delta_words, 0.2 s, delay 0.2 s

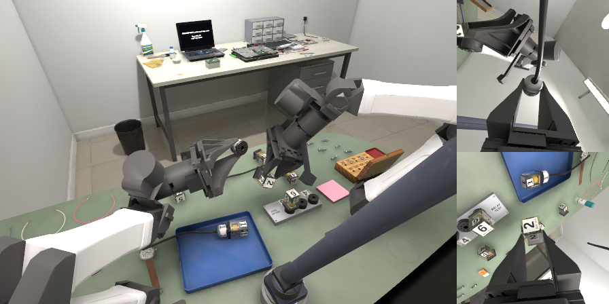R 102 436 500, -52 83 19, -85 -48 -22, 34. L 8 318 454, 95 -23 23, -27 -95 15, 31. Camera 611, -1 59 81, 100 2 0

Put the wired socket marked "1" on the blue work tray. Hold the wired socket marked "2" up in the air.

R left 18 down 50 away 40 tipaway 8 cw 1 tipright 11 close 10 L right 0 tipaway 0 close 10
